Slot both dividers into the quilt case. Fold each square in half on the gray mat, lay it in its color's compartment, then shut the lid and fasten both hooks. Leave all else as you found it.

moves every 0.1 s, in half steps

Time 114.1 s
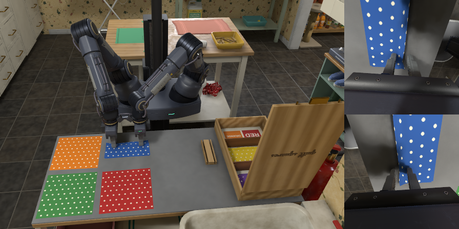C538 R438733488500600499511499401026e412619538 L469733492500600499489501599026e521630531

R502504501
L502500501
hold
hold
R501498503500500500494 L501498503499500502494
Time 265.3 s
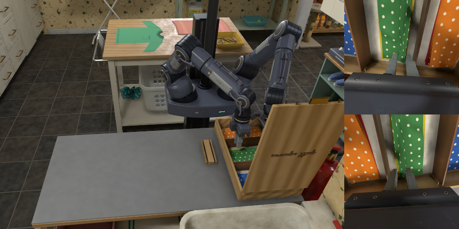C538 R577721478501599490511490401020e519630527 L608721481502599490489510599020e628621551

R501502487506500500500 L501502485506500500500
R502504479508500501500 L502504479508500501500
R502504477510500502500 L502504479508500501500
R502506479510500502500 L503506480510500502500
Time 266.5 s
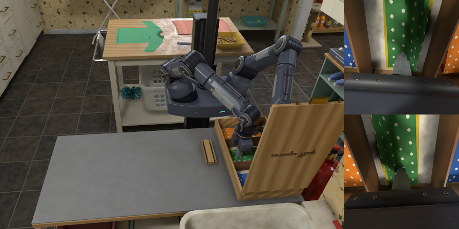C538 R578731470499600503511503401000e524643518 L609731474500600503489497599000e627632538

L499502502
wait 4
R499500502 L499500502
R499502502 L499502502
R499504502 L499504502
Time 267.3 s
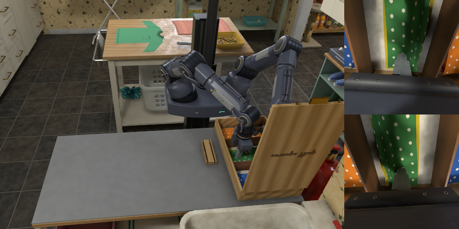C538 R578731470500600503511503401000e524643518 L609731474500600503489497599000e627632537

R499504502 L499504502
L499504502
R499504504500500500512 L499504502500500500512
L499504504
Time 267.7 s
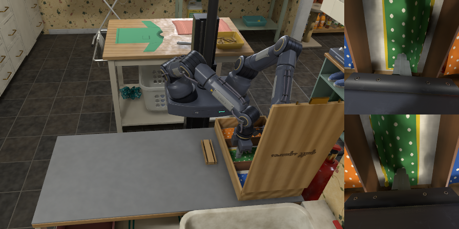C538 R578732470500600503511503401000e524643517 L609732474500600503489497599000e627632537

R498504506502500501517 L500504506500500500517
R498502510 L498504510
R498504512500500500511 L498504510500500500509
R498504512 L498502510
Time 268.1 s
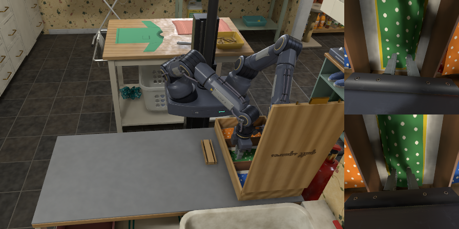C538 R578732472500600503511503401022e524642518 L609732475500600503489497599022e627632538

R498500510501500498505 L498500510502500501504
R498500510 L498500510
R496502509502500501505 L499502508500500500505
R498502510 L498502510
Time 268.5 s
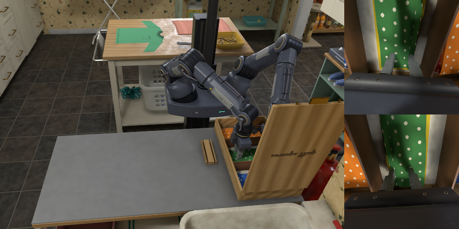C538 R578732473500600503511503401032e523641518 L608732477500600502489497599031e627631539

R499502508500500500505 L498502510503500499505
R498502510 L498502510
R497502507502500501504 L499502508500500500505
R496502509 L498502510
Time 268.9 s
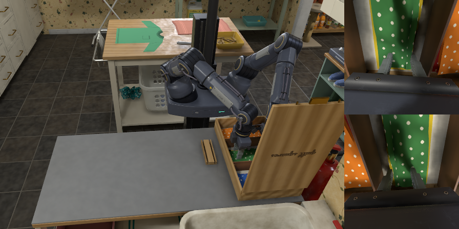C538 R578732474500600503511503401041e523641519 L608732478500600503489497599042e627630540

R497504507 L499502508
R499502508 L499502508
R499502508 L499502508
hold
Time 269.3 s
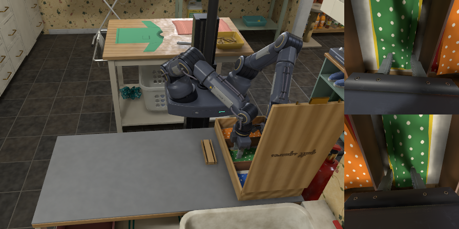C538 R578732475500600503511503401041e523640519 L608732479500600502489498599042e627630540

R498504506 L498504506
hold
L499502504
hold
hold
hold
R499502504
hold
R499504504
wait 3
L499504504
hold
hold
R497502503 L499502504
R499498504 L499498504
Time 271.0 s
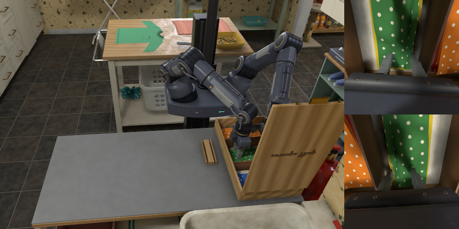C538 R577732475500600503511503401041e523640519 L608732479500600502489498599042e627630540

R499494504 L499494504
R499486504 L499486504
R497478501 L497476501
R499472502 L497470501
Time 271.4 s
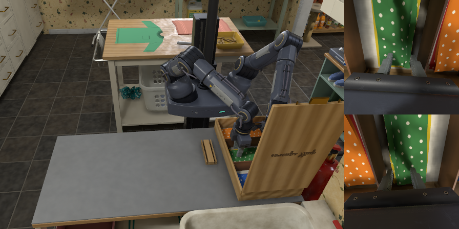C538 R577729475500600504511504401041e522639520 L608728479500600503489497599041e628629541

R499470502 L499470502
R499472502 L500472500
R497476501 L498474499
R498480499 L497480501
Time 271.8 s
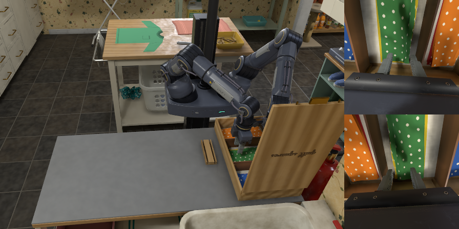C538 R577723475500600504511504401041e522637521 L608723479500600503489497599041e628627543

R498486499 L499486502
L499494502
hold
hold
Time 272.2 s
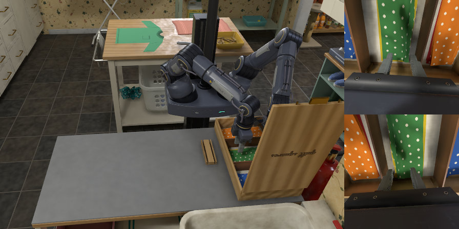C538 R577722475500600504511504401041e522637522 L608722479500600503489497599041e628626544

R500506500496500499496 L498506499498500499496
R501512498496500499492 L499514497498500499492
R500518496496500500500 L500520496496500499500
R500522496496500500500 L500522496496500500500
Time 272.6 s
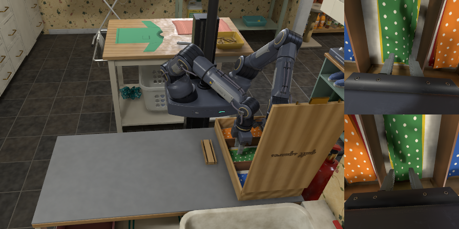C538 R577725474500600501511501401033e522637521 L608725478500600501489499599033e627627543

R501524498 L499522497
R500524500 L500522500498500499500
R499520502 L499520502
R497516501498500499500 L499518502
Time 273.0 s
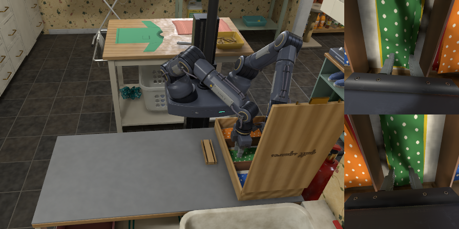C538 R578730474500600501511501401033e523639520 L608730477500600500489500599033e627629541

R497508501 L499510502
hold
hold
R499500502
R499502502 L499500502
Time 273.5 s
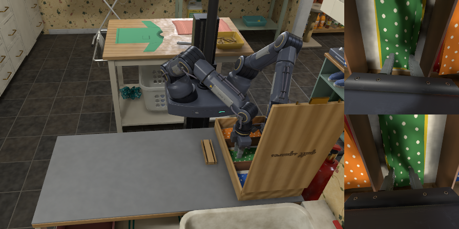C538 R578731474500600500511500401033e523639520 L608731477500600500489500599033e627629540

R499504502 L499504502
R497506501 L499506502
R497506503 L499506502
R499506504 L499506502
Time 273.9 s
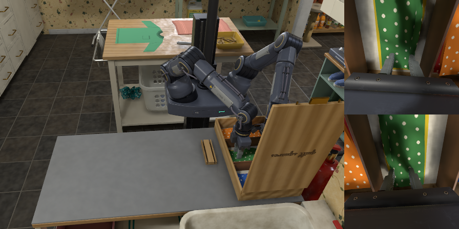C538 R578732474500600500511500401033e523640520 L608732477500600500489500599034e627630540

R499506502500500500504 L499506502500500500504
L499500502
L499498502
hold
R497506503500500500505 L499502502500500500504
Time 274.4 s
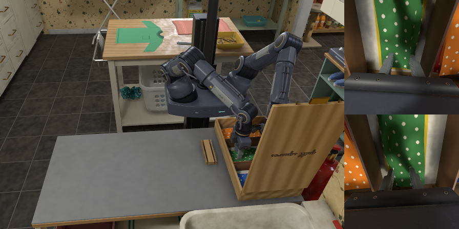C538 R578732474500600500511500401036e523640520 L608732477500600500489500599037e627630540

R498504506 L499504504
R498504506502500501504 L499504504500500500504
R498504506 L498504506
R498506506500500500505 L500504506500500500504
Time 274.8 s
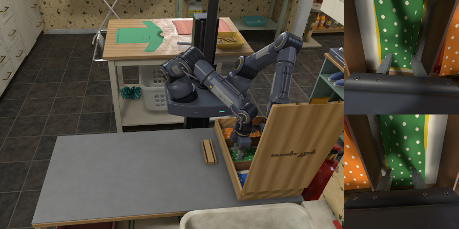C538 R578732474500600500511500401044e523640520 L608732478500600500489500599045e627630540

R497506507
R498504506500500500503 L500504504500500500504
R498504506
L500504506
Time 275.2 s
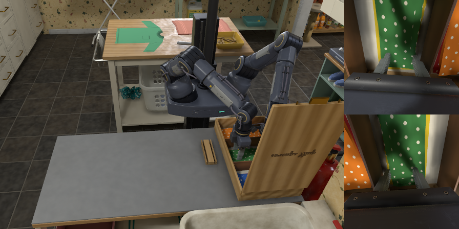C538 R578732475500600499511499401052e523639520 L608732478500600499489501599052e628629541

hold
R498504506
hold
L500506506
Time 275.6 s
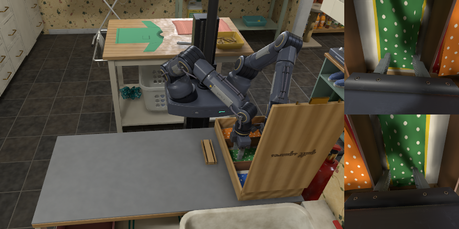C538 R578732475500600499511499401052e523639520 L608732478500600499489501599052e628629541

hold
R497506503
L500504504
hold
R499504504 L499506504
hold
hold
L500504504
R497506503
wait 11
R499498504 L500498504
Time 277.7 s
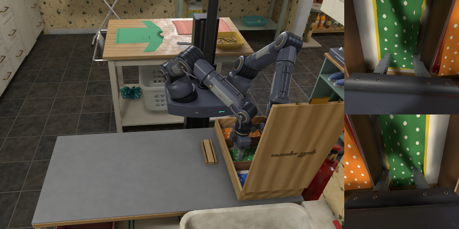C538 R578732475501600500511499401052e523639520 L608732478500600499489501599052e628629541

R499488504 L500488504
R499472504 L499472502
R497458501 L497458501
R497450501 L497450501
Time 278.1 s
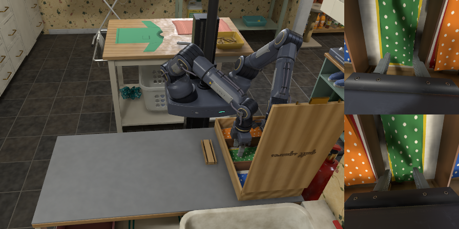C538 R577727475500600500511500401052e522637521 L608727478500600500489500599052e628627543

R499448502 L499450502
R501446503 L499448502
R499448502 L499448502
R497450501 L499450502
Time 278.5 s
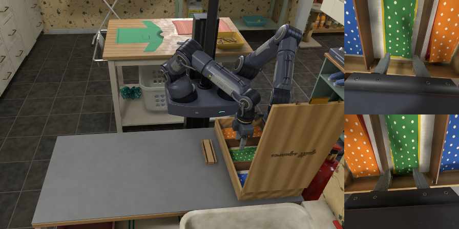C538 R577715475500600500511500401052e521633524 L608715478500600500489500599052e628624547

R497456501 L499454502
R499466502 L499466502
R499476502 L500478500
L499490502
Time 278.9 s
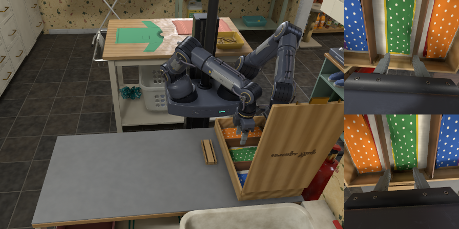C538 R577708475500600500511500401052e520631526 L609709478500600500489500599052e628622550

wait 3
R499498502
L499498502
R499490502e501496496 L499490502e498494495
R499476502e501482496 L497476501e498480495
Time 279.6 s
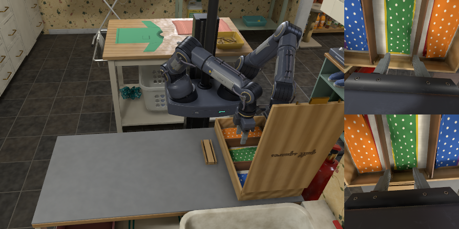C538 R578708475500600500511500401052e520631526 L609708478500600500489500599052e628622550

R497460501e501466498 L497460501e499466497
R497448501e503460499 L499448502e498460499
R499448502e503458499 L499446502e500458500
R499454504e503460499 L499454502e499460497
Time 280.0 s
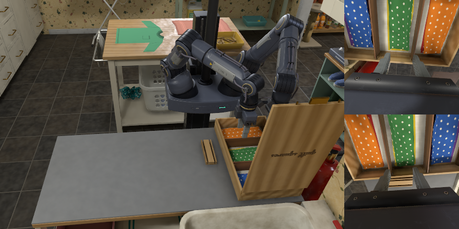C538 R577698475500600500511500401052e520623526 L608698478500600500489500599052e628613550

R499458502e503460497 L499458502e500460496
R499458502e501462496 L499458502e500460496
R499460502e501462496 L499460502e500462496
R497458503e501460498 L499458502e500460496
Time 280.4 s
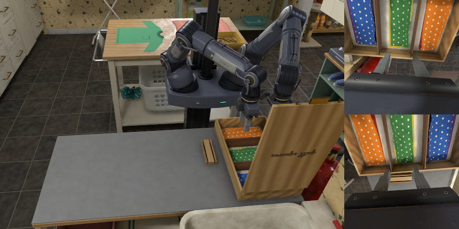C538 R578689475500600500511500401052e520614526 L608689478500600500489500599052e628604550

R499462504e501462496 L499462504e500462496
R499470502e502464494 L499470504e500462494
R499486502 L499486502
L499496502
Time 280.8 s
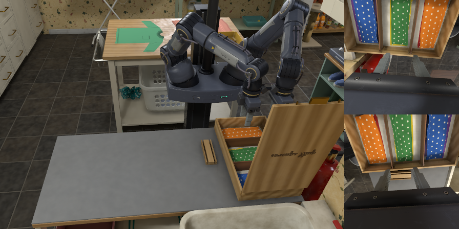C538 R578683475500600500511500401052e520606526 L608683478500600500489500599052e628597550

hold
hold
hold
R493500508500504500500 L498490495496500499500
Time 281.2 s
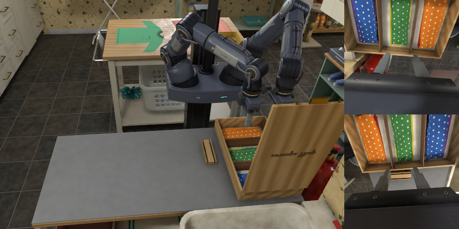C538 R578683475500600500511500401052e520607526 L608683478500600500489500599052e628597550

R486504514500512500500 L497480486492500499506
R478508524500520500500 L494466476487500499500
R471510532500526500497 L493456467484500498510
R467512537500530500500 L492450460480500497500
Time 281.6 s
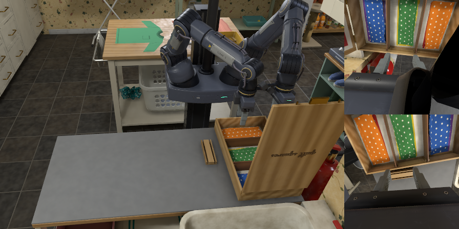C538 R574685479500600500498500400052e517603528 L608677473501600491489509599052e627596551

R467512537500532500500 L492448460477500498515
R464514538500534500500 L492444459475498497500
R466512538500534500497 L492444459477498498505
R466512538500534500500 L492446459477500498500
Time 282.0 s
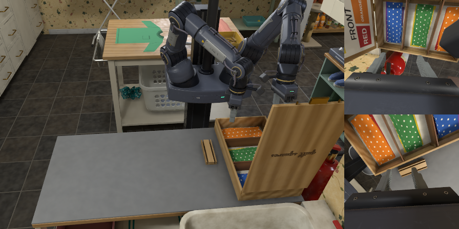C538 R566688486500600499474500404046e512598534 L606666464503597475489525596072e625594553

R466514538502534501500 L493446457477500498504
R466514538502534501500 L492444459477500498500
R463514540500534500497 L490442458475500497505
R464514538500534500500 L492444459475500497500
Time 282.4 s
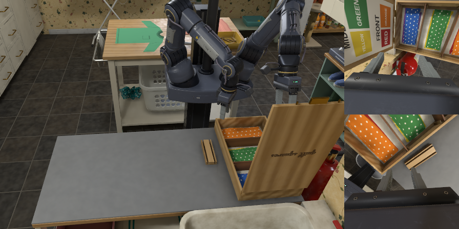C538 R559692494500600500450500413043e508593539 L605655455505591460489541591081e623593554

R466514538500534500500 L492444459477500498505
R466514538500534500500 L492444459477500498500
R463514540500534500497 L491440456475500497504
R463514540500534500500 L490440458475500497500
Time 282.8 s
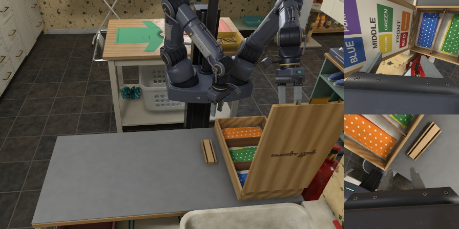C538 R552695502500600500430500429040e505590545 L603643445506583445490556583090e621593553

R465514540500534500500 L492442459475500497505
R466514538500532500500 L493444461477500498500
R466514538500534500497 L492442459477500498505
R466514538500534500500 L494442459477500498500
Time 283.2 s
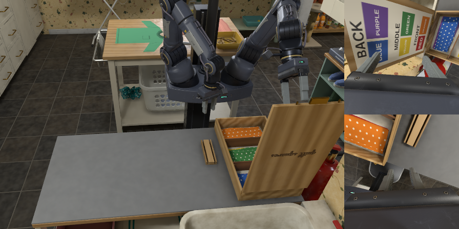C538 R545698509500600500416500445037e502587550 L602632437507574433491567574100e618594551

R466514538502534501500 L492442460475500497504
R466514538502534501500 L492442460475500497500
R467514537500532500500 L493442461477500498504
R467514537500532500500 L495444464477500498500
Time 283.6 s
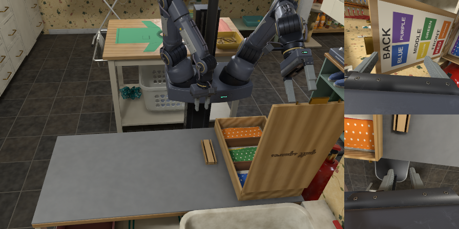C538 R537702518500600500404500471037e499585555 L600619427509560421493580560108e615595548

R470512534500528500497 L493450467480500497500
R479508526500522500500 L494462476484500498500
R487506517500514500500 L497474486490500498500
R495502509 L500486494
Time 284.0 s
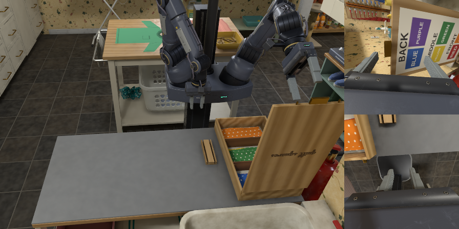C538 R533704523500600500401500488035e497585558 L599611421510551414494586550108e613596546

L500496500
hold
hold
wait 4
R501500503 L502498505
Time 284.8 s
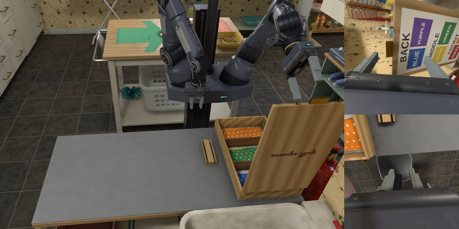C538 R532704523500600500401500488034e497584558 L599610421510550414494586550108e612597546

hold
hold
hold
L501500498
L501502492500500500495
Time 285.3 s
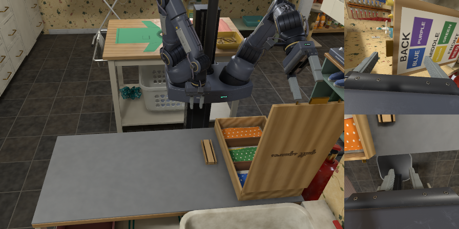C538 R533704523500600500401500488034e497585558 L600610421510550414494586550108e613597546

L501504485
L503506482500500500490
L502506477
L503508475498500499494
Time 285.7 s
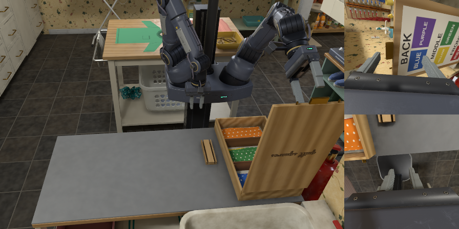C538 R533704523500600500401500488034e497585558 L600612416510551414494586550098e611600541

L503508475
L503508475499500502496
L503508475
L502510477
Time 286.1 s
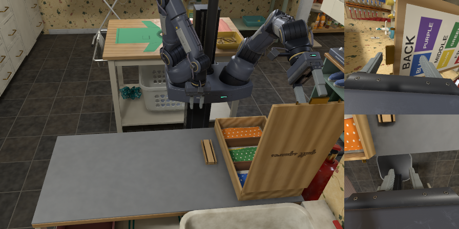C538 R533704523500600500401500488034e497585558 L601614410510551414494586550088e609606535

L502512479
L502514484
L502512488
L502506494
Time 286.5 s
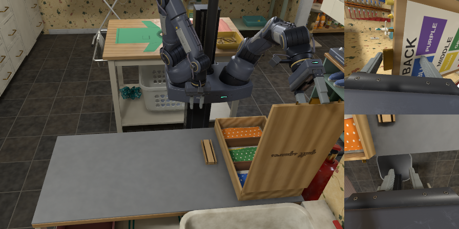C538 R533704523500600500401500488034e497584558 L601617406510551414494586550088e608611530

L500502500
hold
hold
L499498508
L499496515
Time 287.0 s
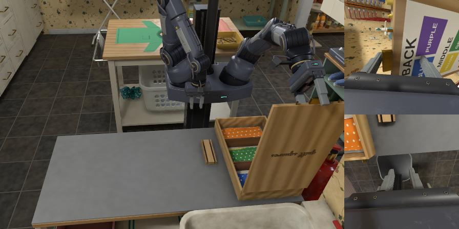C538 R533704523500600500401500488034e497585558 L601618406510550414494586550088e608611530

L500494523
L499494532
L496496537
L496496539
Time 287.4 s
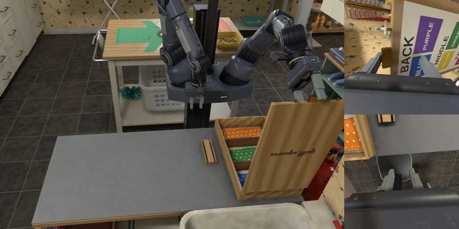C538 R533704523500600500401500488034e497584558 L601617411510550414494587550088e611604537

L495496541
L496496539
L496496539
L496498539
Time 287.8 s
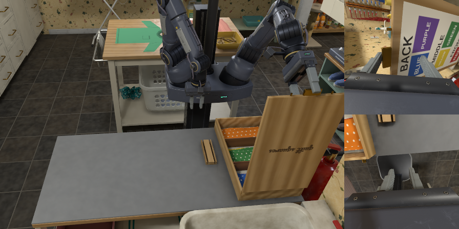C538 R533704523500600500401500488034e497585558 L600616419510550414494587550088e613597545

L495498541
L496498539
L496500539
L496500539
